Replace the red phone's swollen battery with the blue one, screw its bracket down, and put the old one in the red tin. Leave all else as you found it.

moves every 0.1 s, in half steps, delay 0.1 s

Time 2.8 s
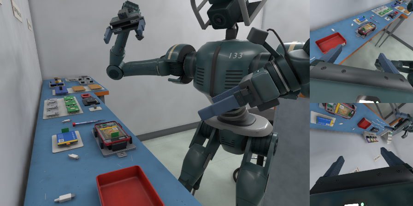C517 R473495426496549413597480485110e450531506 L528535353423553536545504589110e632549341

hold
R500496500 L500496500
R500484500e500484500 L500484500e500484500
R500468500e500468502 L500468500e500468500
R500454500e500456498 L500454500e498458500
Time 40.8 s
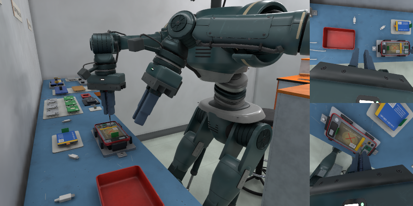C517 R461555406500600500405500531009e451500480 L490542354452587487474500596016e580500322

R498498500500604502500
R500498500500608502500
R500500500500606500500
R500500500500606500500e500496498
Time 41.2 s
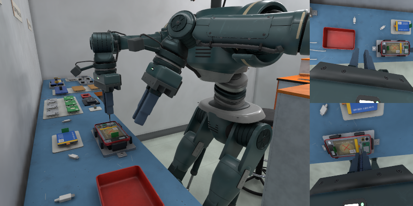C517 R461555406500600500452500588009e451500480 L490542354452587487474500596016e580500322

R500500500500608500500
R500500500500608502500
R500500500500606502500
R500500500500606500500
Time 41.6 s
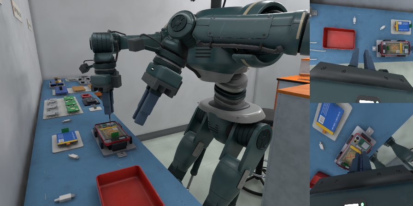C517 R461555406500600500530500596009e451499481 L490542354452587487474500596016e580501322

R500500500500608500500
R500500500502608500500
R500500500502608502500
R500500500500606502500
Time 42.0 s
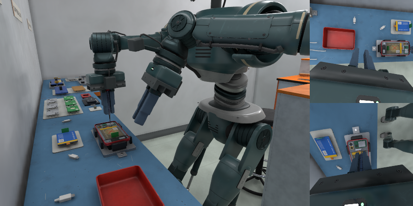C517 R461555406500600500593500536009e451500480 L490542354452587487474500596016e580501322

R502500500500606502500
R500500500500608500500
R500500500500608500500
R500500500500606500500
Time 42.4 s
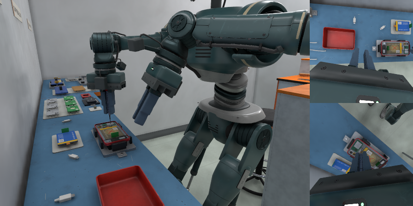C517 R461555406500600500595500468009e451500480 L490542354452587487474500596016e580501322

R500500500500606502500
R500500500502608502500
R500500500502608500500
R500500500500606500500
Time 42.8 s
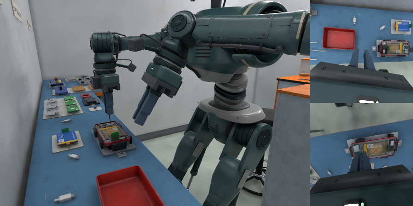C517 R461555406500600500534500406009e451501480 L490542354452587487474500596016e580501322

R500500500500606502500e500494498
R500500500500608502500
R500500500500608500500
R500500500500608500500
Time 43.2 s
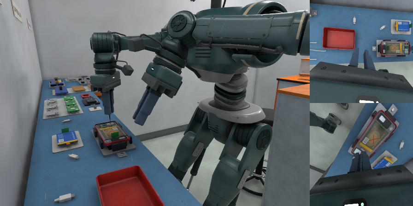C517 R461555406500600500466500406009e451501481 L490542354452587487474500596016e580501322

R500500500502606500500
R500500500502600500500
R500500500500564500500
hold
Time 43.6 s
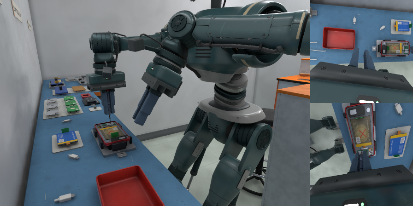C517 R461555406500600500411500454009e451501480 L490542354452587487474500596016e580501322

hold
hold
R500502500
R500506500
R500508500
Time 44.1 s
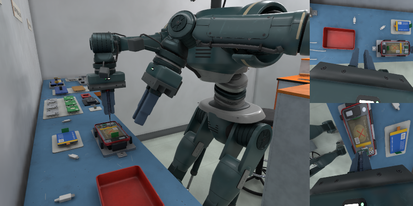C517 R461555406500600500410500457009e451501481 L490542354452587487474500596016e580501322

R500508500500494500500
R500504500500456500500
R500502500500416500500
R500502500500396500500
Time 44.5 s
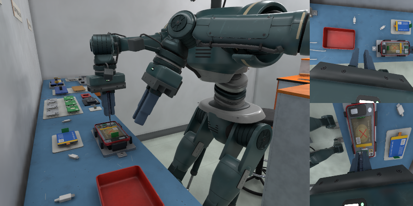C517 R461556406500600500421500438009e451502481 L490542354452587487474500596016e580501322

R500502500500394500500
R500502500500394498500
R500502500500394498500
R500502500500392500500
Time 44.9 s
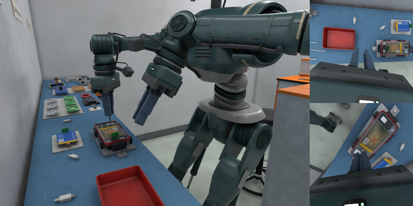C517 R461556406500600500488500401009e451501480 L490542354452587487474500596016e580501322

R500502500498392500500
R500502500500392498500
R500502500500394498500
R500502500500394500500
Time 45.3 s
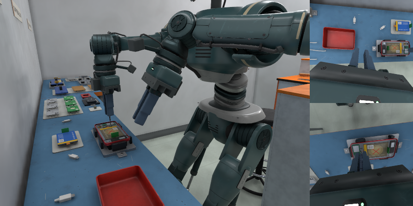C517 R461556406500600500563500423009e451501480 L490542354452587487474500596016e580501322

R500502500498394500500
R500502500500392498500
R500502500500392498500
R500502500500392498500
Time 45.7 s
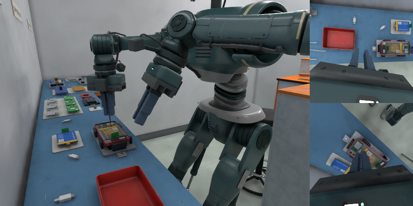C517 R461556406500600500600500491009e451501480 L490542354452587487474500596016e580501322

R500502502498394498500
R500502500498394500500
R500502500500392500500
R500502500500392500500
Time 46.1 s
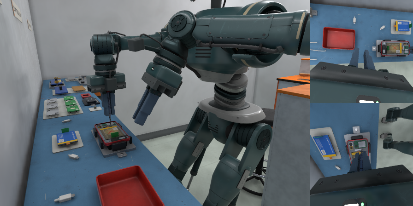C517 R461556406500600500576500565009e451501481 L490542354452587487474500596016e580501322

R498502500500394498500
R498502500500394498500
R500502500500392500500
R500502500500392500500
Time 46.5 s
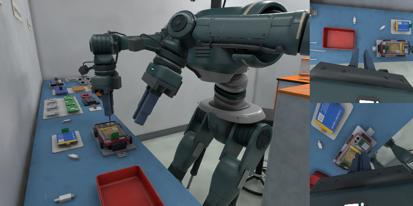C517 R461556406500600500507500600009e451500481 L490542354452587487474500596016e580501322

R500502500500392500500
R500502500500394498500
R500502500500394498500
R500502500500394498500
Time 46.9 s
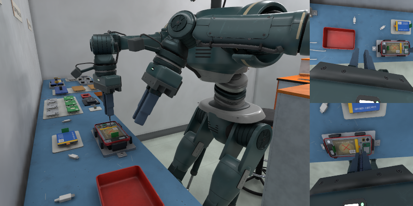C517 R461556406500600500433500574009e451500480 L490542354452587487474500596016e580501322

R500502500500400500500
R500498500500436500500
R500492500500484500500
R500492500500540500500
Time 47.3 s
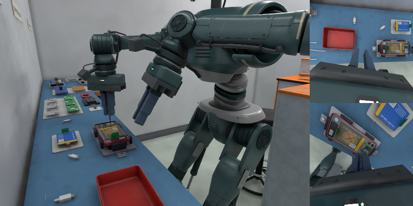C517 R461556406500600500404500526009e451500480 L490542354452587487474500596016e580501322

R500494500500584500500
R500498500500604502500e500490498
R498500500500606502500
R500500500500606500500
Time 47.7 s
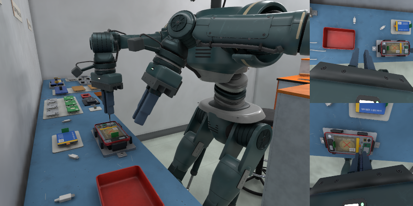C517 R461555406500600500436500577009e451499480 L490542354452587487474500596016e580501322

R500500500500608500500
R500500500500608500500
R500500500500608502500
R500500500500606502500
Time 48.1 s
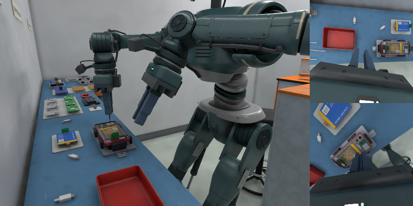C517 R461555406500600500510500599009e451498481 L490542354452587487474500596016e580501322

R500498500500606500500
R500498500500608500500
R500500500502608500500
R500502500502606500500
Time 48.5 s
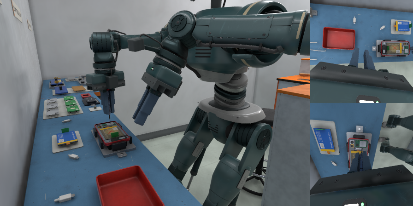C517 R461555406500600500578500562009e451499481 L490542354452587487474500596016e580501322

R500500500500606502500
R500500500500608502500
R500500500500608502500
R500500500502608500500
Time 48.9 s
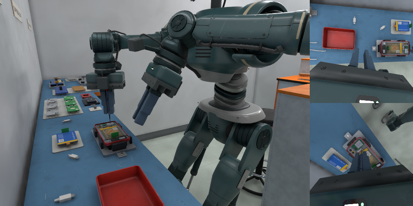C517 R461555406500600500599500487009e451499481 L490542354452587487474500596016e580501322

R502500500500606500500
R502500500500606502500
R500500500500608502500
R500500500502608500500
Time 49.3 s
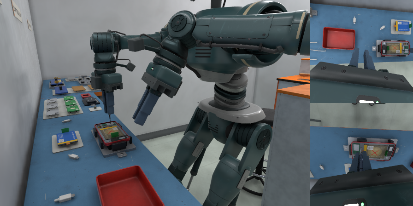C517 R461555406500600500560500420009e451499481 L490542354452587487474500596016e580501322

R500500500502608500500
R500500500500606500500
R500500500500606502500
R500500500500608502500
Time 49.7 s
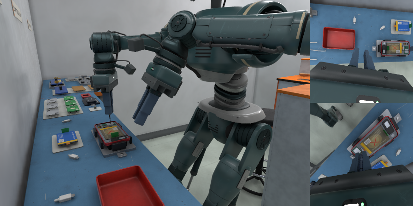C517 R461555406500600500485500401009e451500480 L490542354452587487474500596016e580501322

R500500500500608500500e500496498
R500500500500606500500
R500500500500600500500
R500500500500564500500
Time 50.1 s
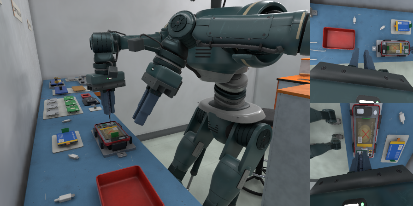C517 R461555406500600500419500441009e451500481 L490542354452587487474500596016e580501322

hold
hold
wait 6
R500502500
R500506500
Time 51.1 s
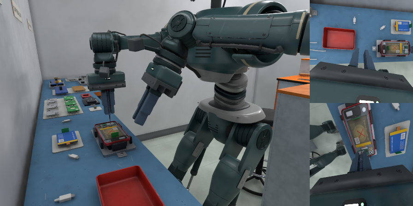C517 R461555406500600500410500457009e451500481 L490542354452587487474500596016e580501322

R500508500
R500508500500494500500
R500504500500454500500
R500502500500412500500
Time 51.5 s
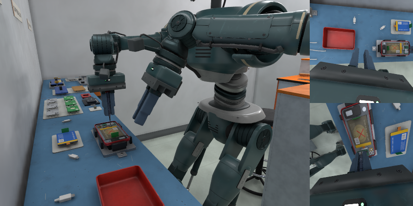C517 R461556406500600500410500456009e451500481 L490542354452587487474500596016e580501322

R500502500500392500500
R500502500500390500500
R500502500500388500500
R500502500500388500500
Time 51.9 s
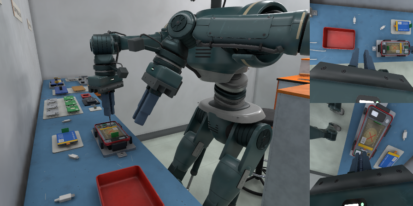C517 R461556406500600500462500407009e451500480 L490542354452587487474500596016e580501322

R500502502500388498500
R500502502500390498500
R500502500500390498500
R500502500500388500500
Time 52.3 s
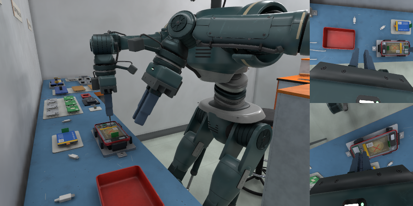C517 R461556406500600500543500410009e451500481 L490542354452587487474500596016e580501322

R500502500498388500500
R500502500498390498500
R500502500500390498500
R500502500500388500500
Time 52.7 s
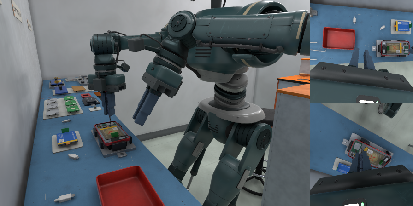C517 R461556406500600500595500470009e451500481 L490542354452587487474500596016e580501322

R500502500500388500500
R500502500500388498500
R500502500500388498500
R500502500500390498500
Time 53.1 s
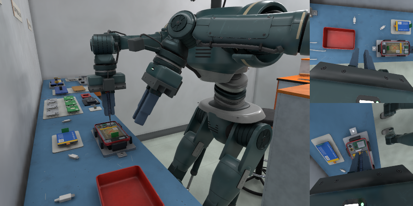C517 R461556406500600500586500550009e451500480 L490542354452587487474500596016e580501322

R500502500500390498500
R500502500500388498500
R500502500498388500500
R500502500498388500500
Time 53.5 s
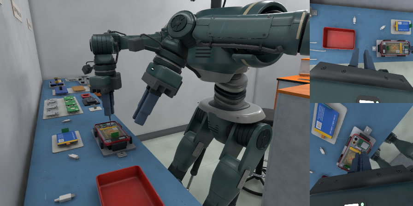C517 R461556406500600500522500598009e451500480 L490542354452587487474500596016e580501322

R500502500500390498500
R500502500500390498500
R500502500500388500500
R500502500500388500500
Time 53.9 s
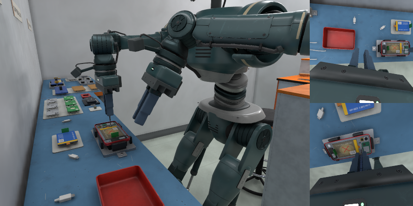C517 R461556406500600500443500582009e451499481 L490542354452587487474500596016e580501322

R500502500500390500500
R500502500500396498500
R500502500500434498500
R500502500500484500500
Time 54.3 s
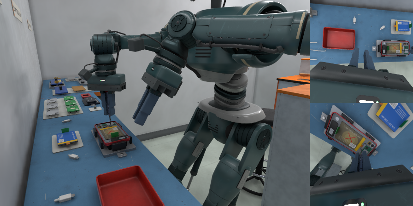C517 R461556406500600500401500515009e451499481 L490542354452587487474500596016e580501322

R500502500500542500500
R500502500500580500500e500494498
R500502500500564500500
hold
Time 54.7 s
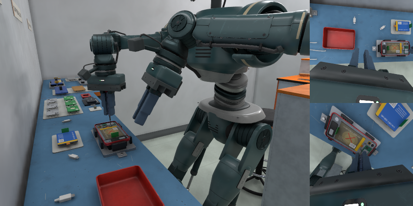C517 R461556406500600500406500534009e451499481 L490542354452587487474500596016e580501322

R500498500500506500500
R500492500
R500490500
R500492500500508500500
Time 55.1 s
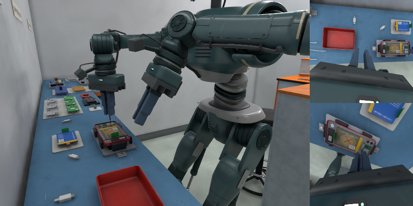C517 R461555406500600500411500545009e451498481 L490542354452587487474500596016e580501322

R498496498500546500500
R496498498500588502500
R498498498502608502500
R498500500502612500500
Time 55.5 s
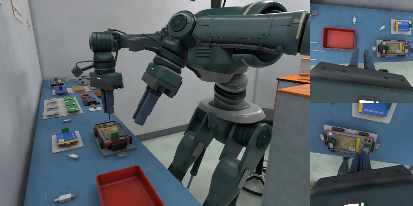C517 R461554406500600500431500572009e451498481 L490542354452587487474500596016e580501322

R498500500500612500500
R498500500500612502500
R498500498500612502500
R498500498500612500500
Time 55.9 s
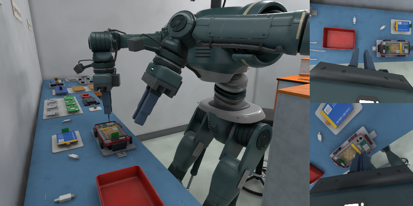C517 R461554406500600500507500600009e451498480 L490542354452587487474500596016e580501322

R496500498500612500500
R496500498500612502500
R498500498500614502500
R498500498500612500500
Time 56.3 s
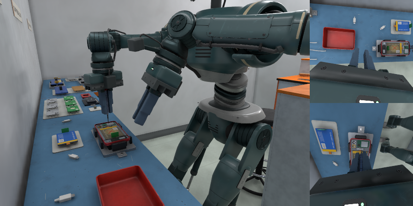C517 R460554405500600500578500562009e451498480 L490542354452587487474500596016e580501322

R496500498500612500500
R496502498502614500500
R496502498502612502500
R496500496502612502500
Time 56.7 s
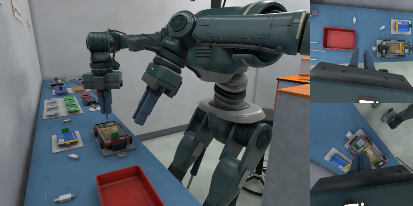C517 R459554405501600500598499483009e451499480 L490542354452587487474500596016e580501322

R496500498500612502500e500492498
R496500498500612502500
R496500498500614500500
R496502498500614500500
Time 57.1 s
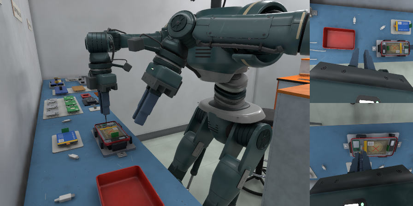C517 R458555404500600500554500416009e451498479 L490542354452587487474500596016e580500322

R496502498500612500500
R496500498502612502500
R496500498502612502500
R496500496500612502500
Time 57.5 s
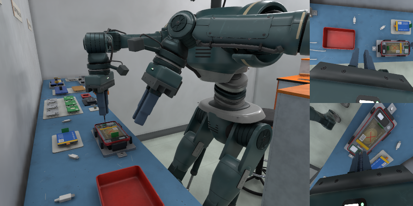C517 R457555404500600500473500404009e451498479 L490542354452587487474500596016e580500322

R496500498500612500500
R496500498500606500500
R498500498500566500500
R500500500500524500500
